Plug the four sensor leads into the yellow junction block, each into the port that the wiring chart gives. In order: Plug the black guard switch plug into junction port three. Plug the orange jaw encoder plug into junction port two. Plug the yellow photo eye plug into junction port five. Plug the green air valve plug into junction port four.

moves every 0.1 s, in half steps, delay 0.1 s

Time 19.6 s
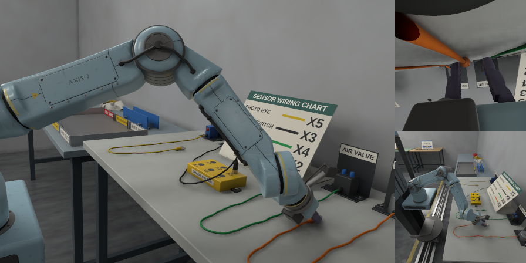C513 R575585409564565540447500585032e481500407

hold
R499500502501500498468
hold
hold
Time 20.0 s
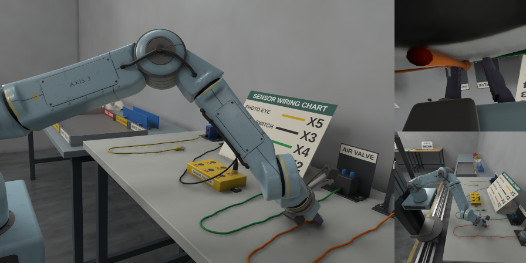C513 R575586409565565540447500585031e482501407

hold
hold
hold
hold
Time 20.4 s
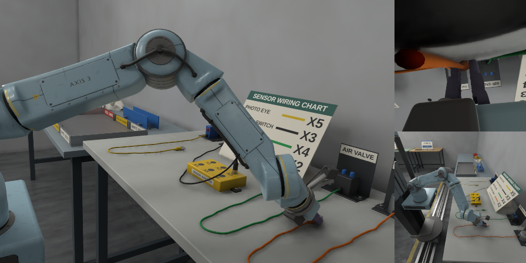C513 R575586409565565540447500585013e482501407

hold
R499484497
R497462497
R494434498493492497500
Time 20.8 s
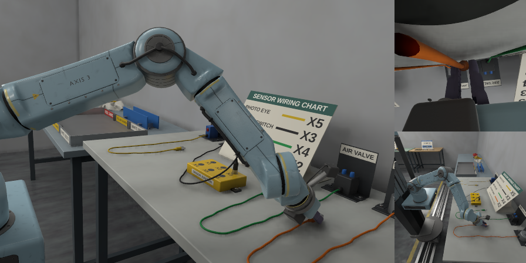C513 R575583409565565540447500585012e481501407

R492412499482482490500
R483400504466466482500
R474402515452452476500
R463414537441442469500
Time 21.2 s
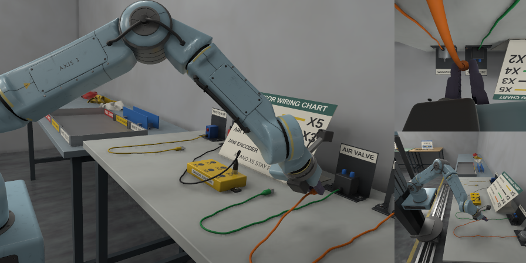C513 R572565409564566540433521571012e475489407

R451430555437434465500
R441456573435430464500
R438478582435430464500
R437494589435428464500
